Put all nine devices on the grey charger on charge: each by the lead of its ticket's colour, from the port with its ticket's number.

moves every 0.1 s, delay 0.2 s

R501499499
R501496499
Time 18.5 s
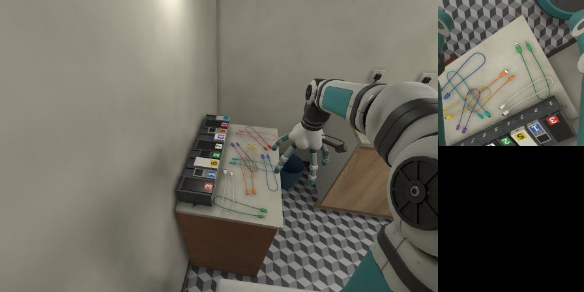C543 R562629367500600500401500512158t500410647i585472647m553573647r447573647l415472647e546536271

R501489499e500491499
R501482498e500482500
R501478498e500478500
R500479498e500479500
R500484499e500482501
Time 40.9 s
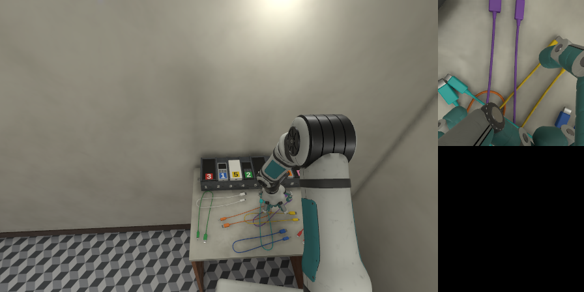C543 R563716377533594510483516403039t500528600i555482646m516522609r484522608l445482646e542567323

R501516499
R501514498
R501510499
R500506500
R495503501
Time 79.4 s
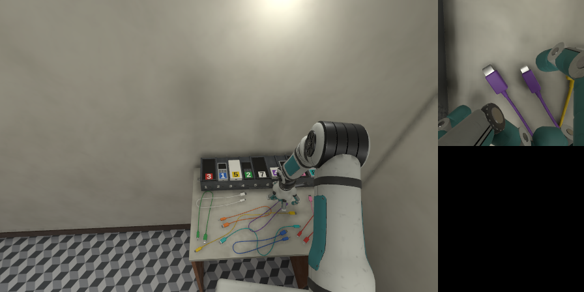C543 R575723388517597515428523435038t500528600i547485646m516522608r484522608l452484646e556575327

Ri495502499l506502499
Rt500500501i495502499l505502499
Ri495502499l505502499
R500501500t500499500i492502498l508502498
R500507502500501500500t500500499i492502498l508502498
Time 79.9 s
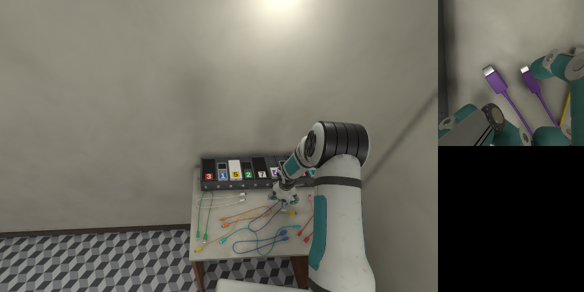C543 R575723388517597515428523435039t500528601i539487645m516522608r484522608l460487645e556575327

R501513505500502500500i492502498l508502498
R501513508500502500500i492503497l508503497
R500510509500502500500i493503497l507503497
R500508507500502500500i493503497l507503497
R500507504i493502497l507502497
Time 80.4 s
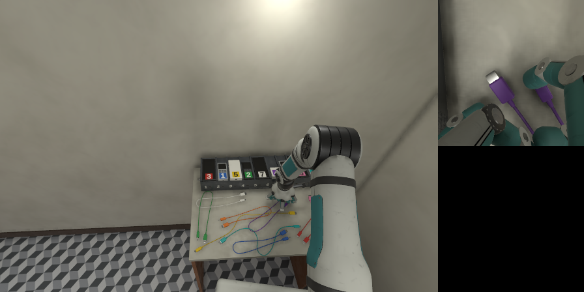C543 R575729392517597514426522437039t500528600i529490642m516522608r484522608l470490642e556580330

R500504503501501500500i493502496l507502497
R500503500i493502496l507502496
Ri493502496l507502496
R501502498i493502496l507502496
Ri494502496l506502496
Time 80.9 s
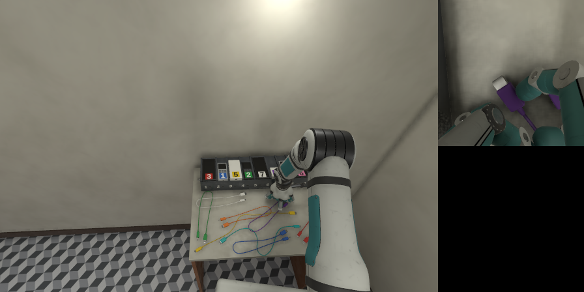C543 R575732394518597514425523438039t500528600i518494636m516522608r484522608l481494636e556584332

Ri494503496l506503496
Ri494503495l506503495
Ri494502495
Rl506501496
Ri494500496
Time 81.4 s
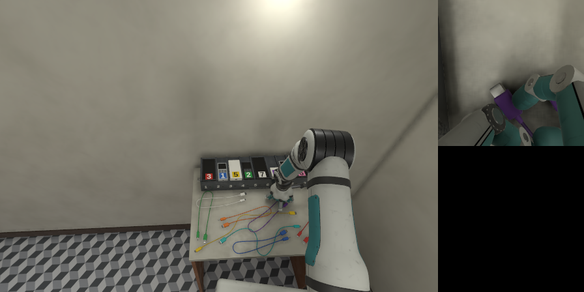C543 R575732394518597514425523438039t500528600i514497633m516522608r484522608l485497633e556584332

R500496499
R500494499
R500491499
R501490499
R501490499
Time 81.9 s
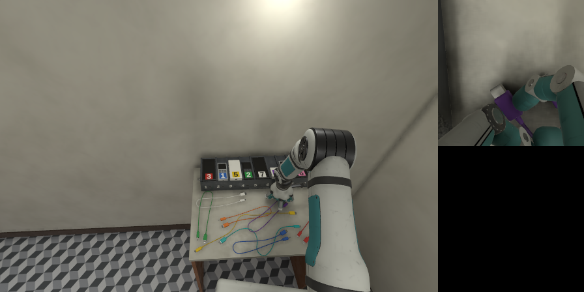C543 R575731394518597514425523438039t500528600i514497632m516522608r484522608l485497633e556583332

R501491499
hold
R500498499
hold
hold
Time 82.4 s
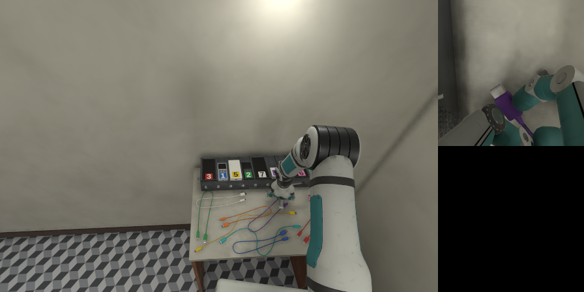C543 R575727394518597514425523438039t500528600i514497632m516522608r484522608l485497633e555580330

Rm495493503r505493503
hold
Rm503504507r497503507
Rm507509509r493509509
Rm507510509r492510510
Rm505507508r495507508
Rm503504507r497505507
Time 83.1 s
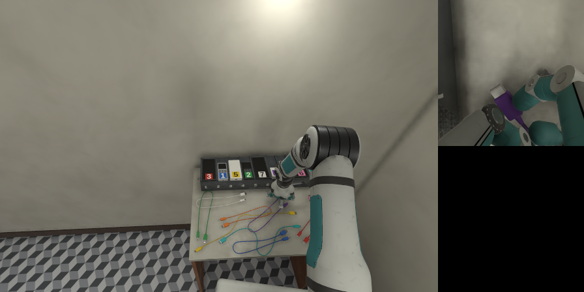C543 R575727394518597514425523438041t500528600i514497632m517524617r483523617l485497633e555580330

Rm503504506r497504506
Rm503504506r497504506
hold
hold
R501497499m501502503r499502503
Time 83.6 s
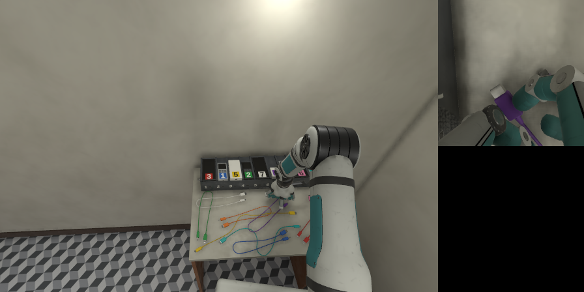C543 R575727394518597514425523438052t500528600i514497632m522530627r478530627l485497633e555580330

R501495499
Rm501502503r499502503
Rm501502503r499502503
Rm502502503r498502503
Rr498502503
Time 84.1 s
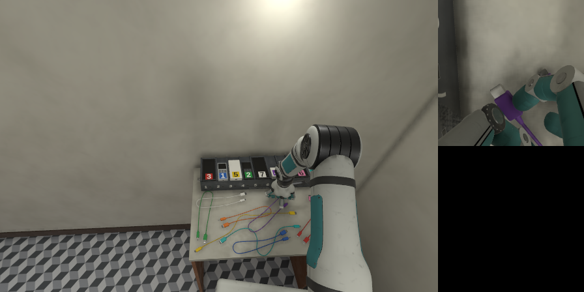C543 R575726394518597514425523438057t500528600i514497632m524533631r476533631l485497633e555579330

Rt500499499m498496502r502496502
Rm497497502r503497502
Rm497497502r503497502
Rm497496501r503496501
Rt500501501m497495500r503495500
Rm496495500r504494499
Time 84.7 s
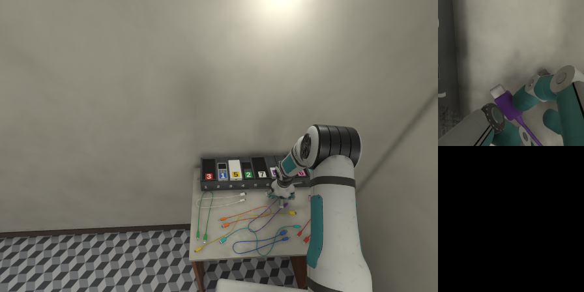C543 R575726394518597514425523438055t500527599i514497632m523533636r477532636l485497633e555579330

Rm496495499r504494499
Rm496495499r504495499
Rm496494499r504495499
hold
hold
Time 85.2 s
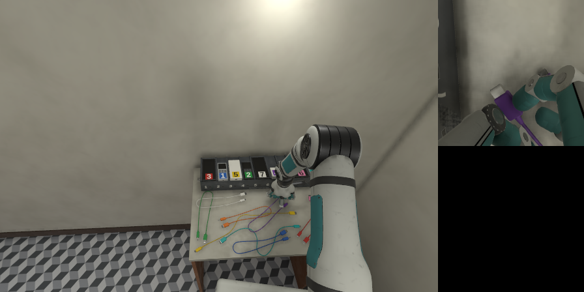C543 R575726394518597514425523438043t500528600i514497632m518525635r482525635l485497633e555579330

Rt500499499m497496501r503496501
Rm497496501
Rt500499500m496494497r504494498
Rt500500501m495493496r505493496
Rm495493495r505493496
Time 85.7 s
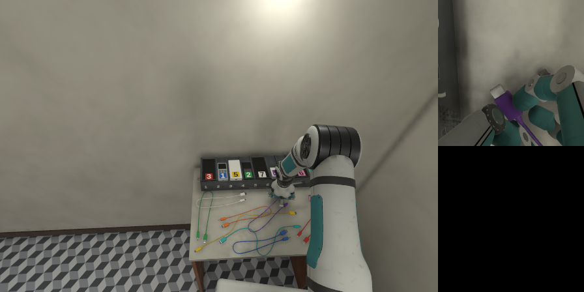C543 R575726394518597514425523438035t500528599i514497632m514520636r486520635l485497633e555579330

Rm496494497r504494496
Rm496494496r504494496
Rt500500499m495494495r505493494
hold
Rm495495497r504495497
